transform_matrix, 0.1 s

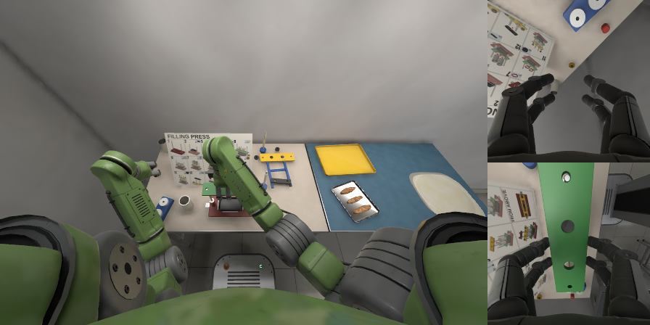R 399 76 1046, -1 1 -100, -100 0 1, 52, tips 18 -34 146, 18 34 146, -18 34 146, -18 -34 146. L 441 401 1091, 43 25 -87, -50 87 0, 45, tips 18 31 147, 18 -31 147, -18 -31 147, -18 31 147. Base. Camera 104 1 1673, 56 0 -83, -1 -100 0
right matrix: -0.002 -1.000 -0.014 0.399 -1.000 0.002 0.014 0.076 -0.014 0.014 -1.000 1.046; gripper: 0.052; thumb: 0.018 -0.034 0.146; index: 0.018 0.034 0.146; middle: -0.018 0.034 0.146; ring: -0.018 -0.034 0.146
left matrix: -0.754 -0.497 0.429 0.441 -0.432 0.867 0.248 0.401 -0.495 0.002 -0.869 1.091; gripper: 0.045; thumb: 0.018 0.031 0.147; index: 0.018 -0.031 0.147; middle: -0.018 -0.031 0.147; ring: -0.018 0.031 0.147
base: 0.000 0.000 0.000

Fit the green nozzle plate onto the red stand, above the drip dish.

right matrix: -0.002 -1.000 -0.014 0.398 -1.000 0.001 0.014 0.076 -0.014 0.014 -1.000 1.040; gripper: 0.037; thumb: 0.018 -0.011 0.140; index: 0.018 0.000 0.135; middle: -0.018 0.000 0.135; ring: -0.018 0.000 0.135
left matrix: -0.754 -0.498 0.429 0.441 -0.431 0.867 0.248 0.401 -0.496 0.002 -0.868 1.092
